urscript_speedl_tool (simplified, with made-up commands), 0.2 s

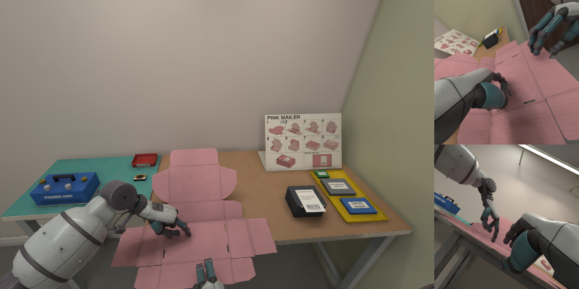R -38 664 289, -22 58 78, -16 -81 56, 37, tips 22 29 153, 30 86 154, 6 86 154. L -186 669 434, -3 100 -1, -95 -3 -32, 0, tips 45 -96 117, 40 -137 149, 8 -50 80. Base. Head 9 32. Camera 686, 0 53 85, 100 0 0

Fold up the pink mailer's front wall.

right: speedl(in_tool([-0.002, 0.076, -0.041, 0.17, 0.00, 0.00]), a=5)
right: rq_move(178)
right: set_thumb([0.000, 0.000, 0.000])
right: set_index([0.000, 0.000, 0.000])
right: set_middle([0.000, 0.000, 0.000])
left: speedl(in_tool([0.000, 0.000, 0.000, 0.00, 0.00, 0.00]), a=5)
left: rq_move(255)
left: set_thumb([0.000, 0.000, 0.000])
left: set_index([0.000, 0.005, 0.003])
left: set_middle([0.000, 0.000, 0.000])
set_base([0.000, 0.000, 0.00])
set_head([0.00, 0.00])
